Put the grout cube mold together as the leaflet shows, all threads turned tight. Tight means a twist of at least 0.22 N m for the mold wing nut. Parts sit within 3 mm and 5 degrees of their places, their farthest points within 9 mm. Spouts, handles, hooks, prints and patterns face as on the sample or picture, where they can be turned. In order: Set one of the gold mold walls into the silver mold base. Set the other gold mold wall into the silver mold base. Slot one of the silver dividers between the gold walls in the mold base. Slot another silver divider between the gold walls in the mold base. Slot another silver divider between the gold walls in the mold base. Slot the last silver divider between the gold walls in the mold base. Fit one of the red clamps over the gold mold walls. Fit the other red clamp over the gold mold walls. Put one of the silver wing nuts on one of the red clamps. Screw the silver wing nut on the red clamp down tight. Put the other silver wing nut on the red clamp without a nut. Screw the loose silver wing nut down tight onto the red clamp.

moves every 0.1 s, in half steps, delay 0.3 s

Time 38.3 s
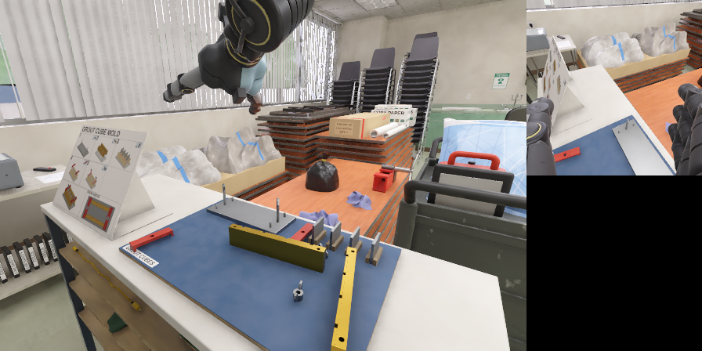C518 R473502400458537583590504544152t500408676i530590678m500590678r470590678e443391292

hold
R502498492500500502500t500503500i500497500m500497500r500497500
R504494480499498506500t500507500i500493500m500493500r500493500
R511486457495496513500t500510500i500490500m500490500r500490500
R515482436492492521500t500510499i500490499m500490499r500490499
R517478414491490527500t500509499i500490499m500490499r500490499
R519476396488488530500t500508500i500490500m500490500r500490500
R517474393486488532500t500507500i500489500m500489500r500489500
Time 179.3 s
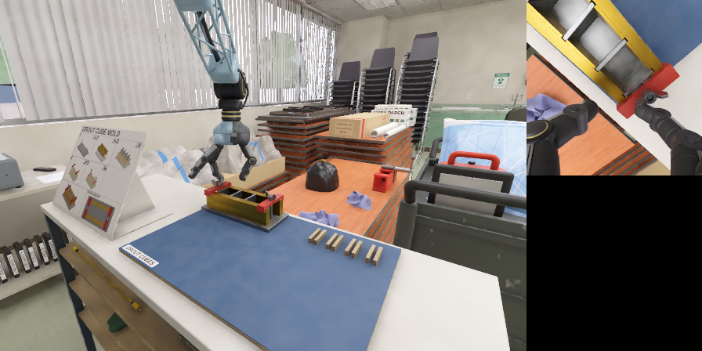C518 R474565450496600500401496487046t500467675i530624657m500536678r470625657e459436352

R452502476
R445502508
R455502532m500504501
R478502547m500505502
R504500552m500505502
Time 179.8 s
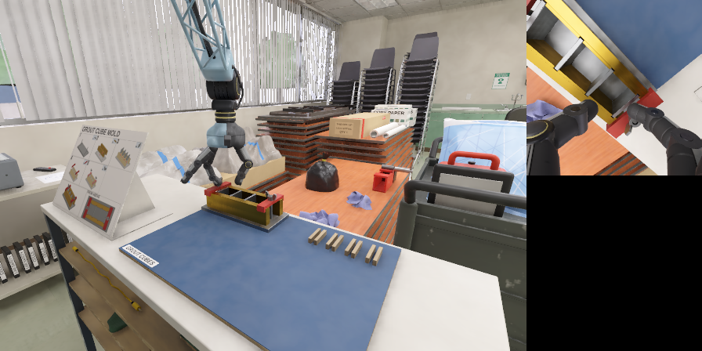C518 R467565443497600500401497487037t500467675i530624657m500527677r470625657e457429348

R528500544m500504501
R547500528
R554500496m500498499
R548500473m500496499
R526500452m500494499
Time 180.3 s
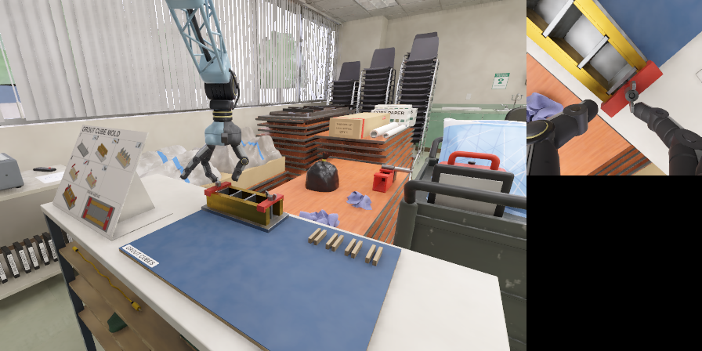C518 R469565453496600499401496487046t500467675i530624657m500536679r470625657e457437354

R503500445m500494499
R477500451m500494499
R458502465
R446502493
R449502520m500504501
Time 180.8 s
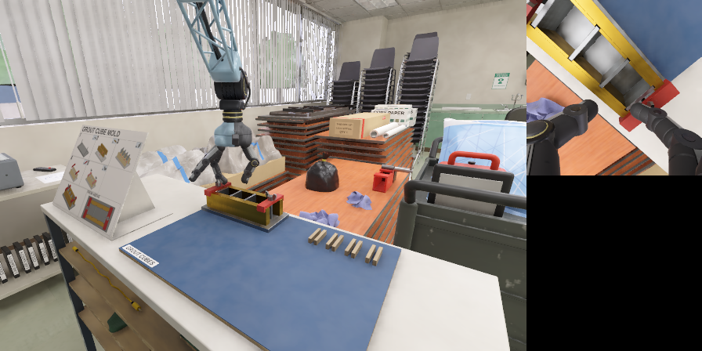C518 R474565444497600500401497488038t500467675i530624657m500528677r470625657e459432348

R467502542m500505501
R489502553m500506501
R518500551m500505501
R542500535
R553500509
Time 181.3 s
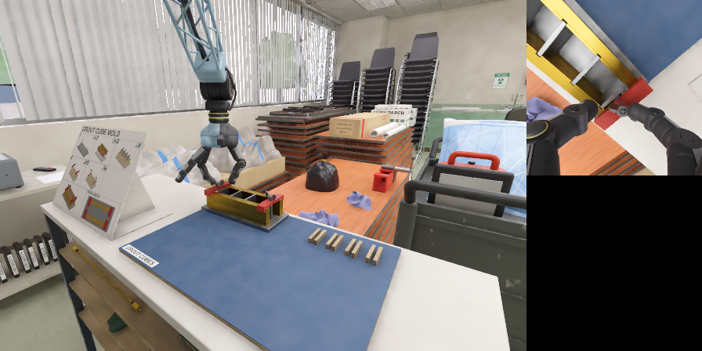C518 R464565449497600500401497487041t500467675i530624657m500531678r470625657e455432352

R552500484m500497500
R536498460m500495499
R514500448m500494499
R488500449m500493499
R466500457
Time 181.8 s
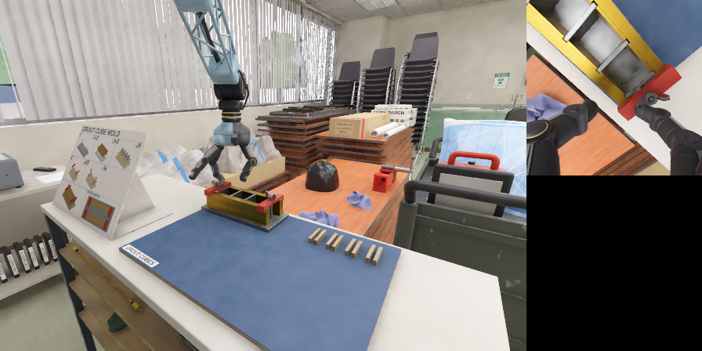C518 R475565450496600500401496487046t500467675i530624657m500536679r470625657e459436352

R448502484
R445502508
R458502535m500504501
R475500546m500506501
R486500532m500506501
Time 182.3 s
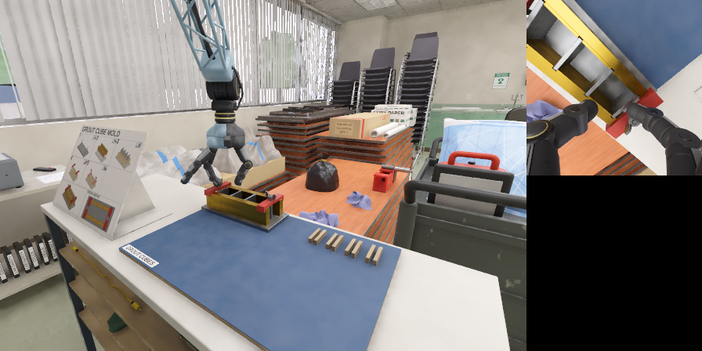C518 R467565443497600500401497487036t500467675i530624657m500526677r470625657e457430348

R489502506m500504501
R490502488m500502500
R489502484m500500499
Rm500499500
hold
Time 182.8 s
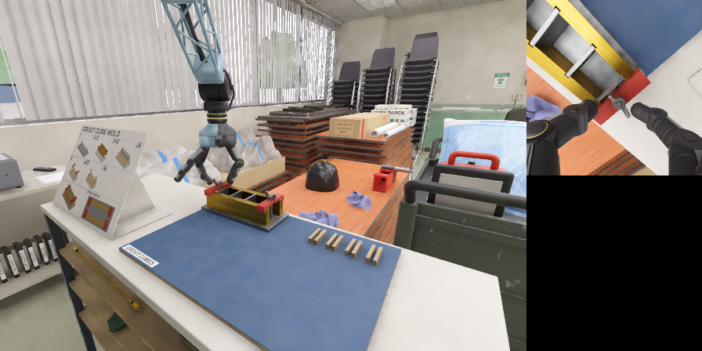C518 R462566448497600500401497487043t500467675i530624657m500533679r470625657e454431352

Rm500499500
hold
R500500500500502500500t500501501m500498500
R500500500500508500500t500504501m500495500
R500500500500514500500t500508500m500491500
R498500500500524500500t500505500m500495500
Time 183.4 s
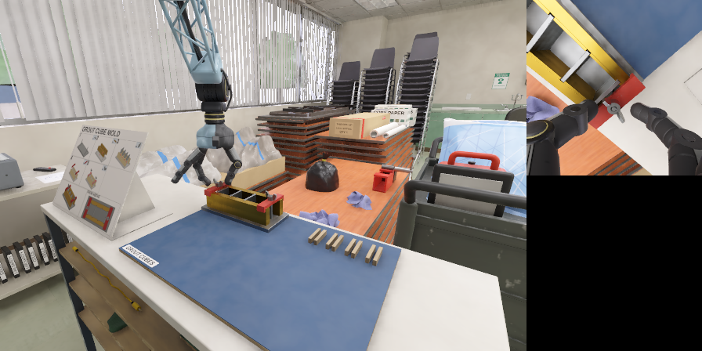C518 R461566446497600500401497488041t500467676i530624657m500531678r470625657e454431352

R498500498500532500500t500505500m500495500
R500498498500536500500t500505500m500496500
R500498500500538500500t500503499i500500501m500495499r500499501
R500500500500546500500t500510497i500496503m500485495r500495505
R498500500502556500500t500513495i500493506m500480492r500493506
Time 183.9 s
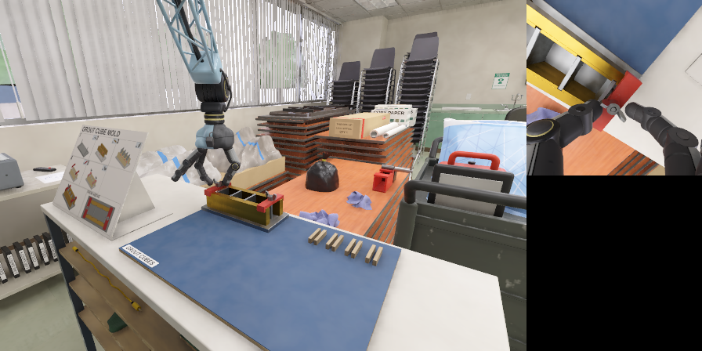C518 R461566446497600500401497510026t500474676i530624657m500523678r470625657e452429352

R500498498502570500500i500493506m500483493r500493506
R500498498500578500500t500510497i500492506m500488496r500492506
R500498498500582502500t500507498i500492506m500491497r500492506
R500498498500582500500t500505499i500492506m500494498r500492506
R498498498500582500500t500503499i500492505m500496499r500492505
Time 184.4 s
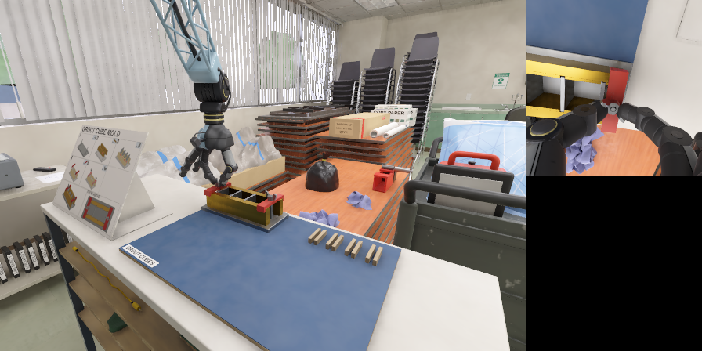C518 R461566447497600502420496560012t500480674i530617663m500515676r470617663e445426355

R498498498500582500500t500501500i500492505m500498500r500492505
R498498498500582500500t500501500i500493504m500500501r500496503
R498498498500582500500t500499500m500501500r500498501
R496500499500584500500i500502499m500501500r500503498
R498500500500584500500t500499500i500507496r500507495
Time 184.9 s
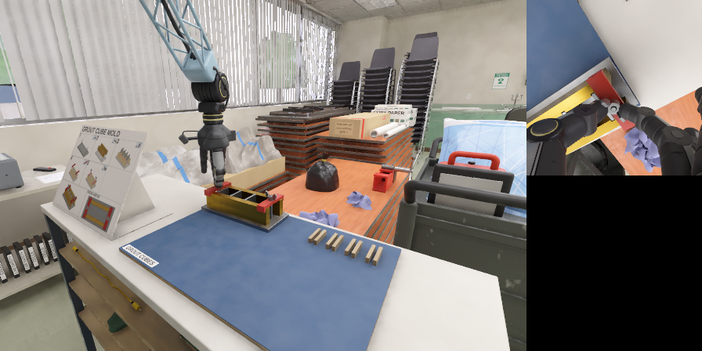C518 R461566446499600504482496598014t500479675i530605671m500517677r470606671e435423358

R498500500500582500500t500499500i500510494m500501500r500508494
R498500500500582500500i500509494r500507495
R498500500500580500500m500499500r500505496
R498500502500576500500t500502500i500501499m500496499r500501499e453504521
R498500502500564500500t500503499i500496502m500494498r500495503
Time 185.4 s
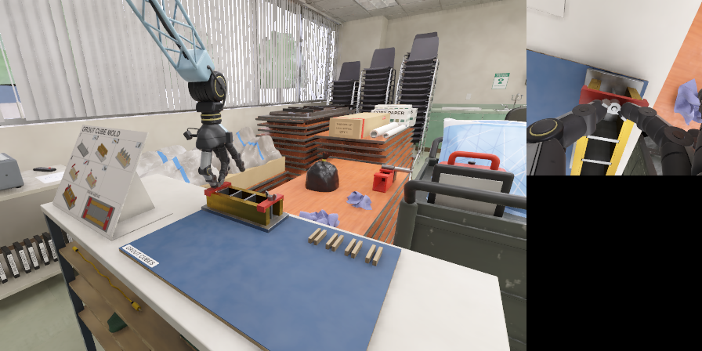C518 R461566446502600503553496585018t500478675i530613667m500519677r470613666e424423362

R498500502500554500500i500493505r500492505
R498500500500546500500i500492505r500492505
R498500500500542500500t500502500i500493504m500495499r500494504
R498500500500542500500i500496502m500496499
R500500500500540500500
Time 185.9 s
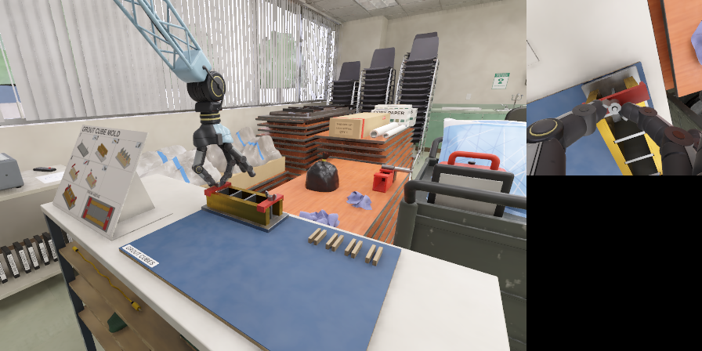C518 R461566446503600502590497544018t500478675i530609669m500519677r470608669e416424367

R498500500500534500500t500501500i500501499r500501500
R500500500500526500500i500503498m500497499r500503498
R500500500500516500500t500499500i500506497m500498499r500505497
Ri500508496r500507495
Ri500508495r500508495
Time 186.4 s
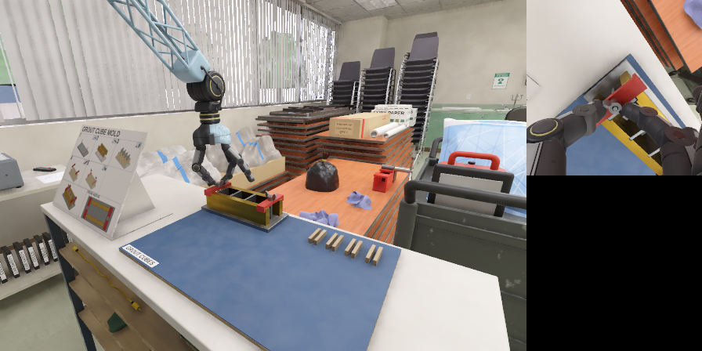C518 R461566446503600501599497513019t500478676i530606670m500520678r470607670e411425368

Ri500505496r500507495
R498500500500504500500t500502499m500495498r500502499
R498500500500514500500i500497502m500494498r500496503
R500500500500528500500t500503499i500493505m500493498r500493505
R500500500500546500500t500504499i500492505m500491497r500493504
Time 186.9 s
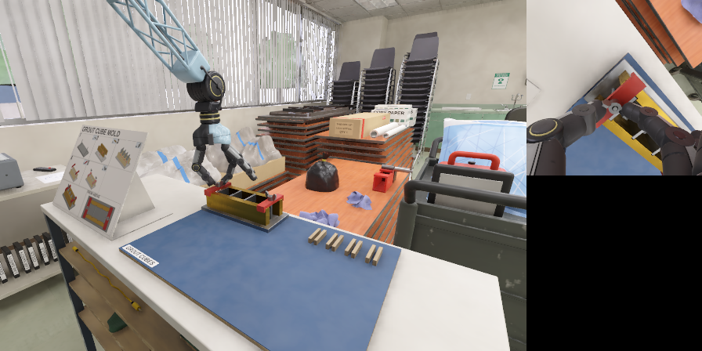C518 R461566446503600501599497513020t500478675i530615665m500520678r470615665e411425369

R498500500500558500500i500492505r500493504
R498500500500554500500i500492505r500493504
R498500500500540500500i500492505r500492505
R500500498500524500500t500504499i500492504r500492504
hold
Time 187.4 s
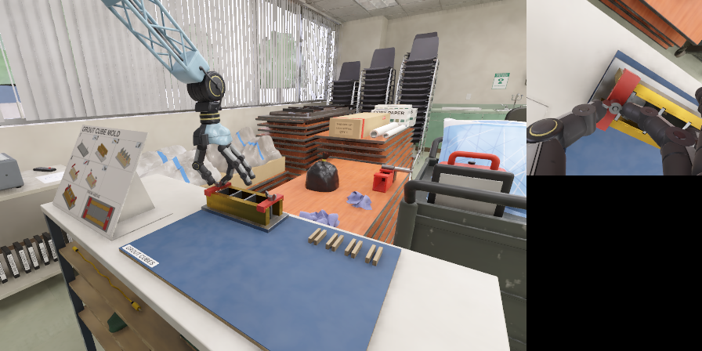C518 R461566447503600499597497477019t500478675i530605671m500521678r470606671e407427371

Rr500496502
Ri500497501r500497501
hold
R498500498500502500500t500497500i500506497m500499499r500506497
R498500498500496500500t500484501i500517491m500514501r500517491
R498500498500488500500t500479501i500526484m500524501r500522487
R501498496500482500500t500477500i500522485m500525500r500519487
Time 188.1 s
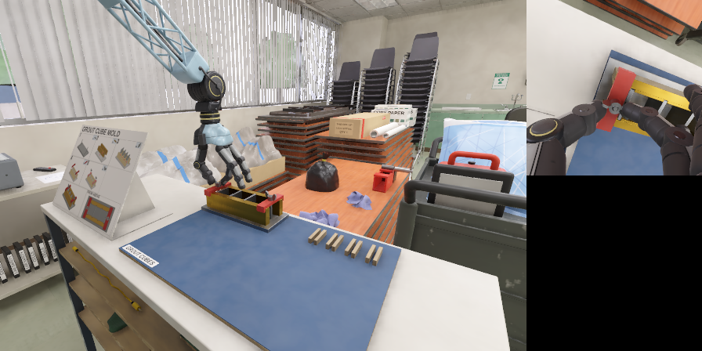C518 R461566447503600499595497470020t500478675i530595676m500521678r470595676e406427371

R500492498500476500500r500514489
R499486496500474500500i500506495m500506500r500509493
R496472491500478500500m500501500
R495458485500486500500t500499500
R491440474500492500500
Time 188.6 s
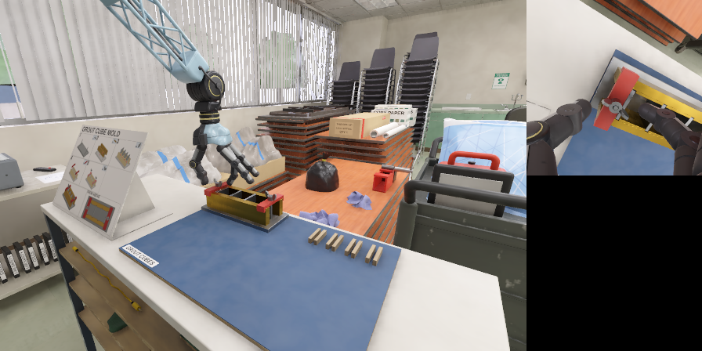C518 R461565446503600500599497485068t500454676i530623659m500546678r470621660e408425369

R486426467
R484416458r500502498
R483416454
R482424456
R481434462
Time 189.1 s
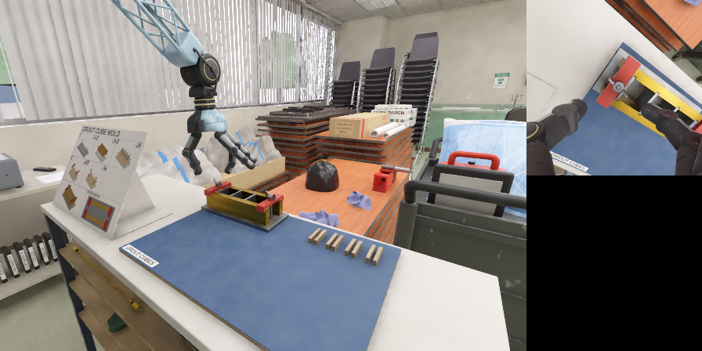C518 R458551440504600501600496495070t500452676i530624658m500546678r470623658e405413359

R487452471
R494468480
R498486491
R498496498
hold
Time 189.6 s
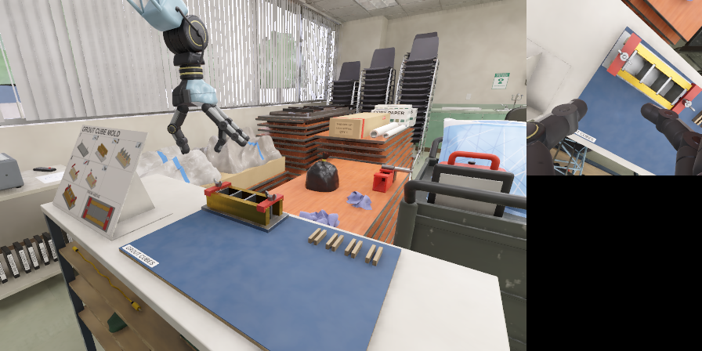C518 R454535431504600501600496494070t500452676i530624658m500546678r470623659e401402347

hold
hold
hold
hold
hold
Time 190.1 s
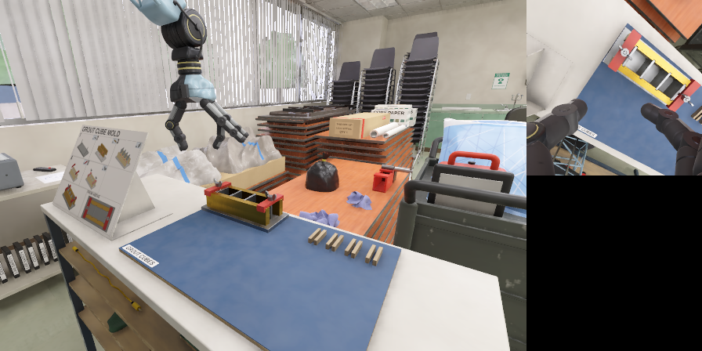C518 R454534430503600500600497494070t500452676i530624658m500546678r470623659e401402347

hold
hold
hold
hold
hold
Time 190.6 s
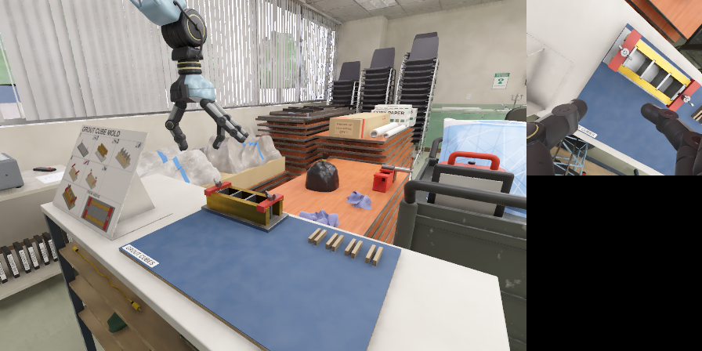C518 R454534430503600500600497494070t500452676i530624658m500546678r470623659e400402347

done
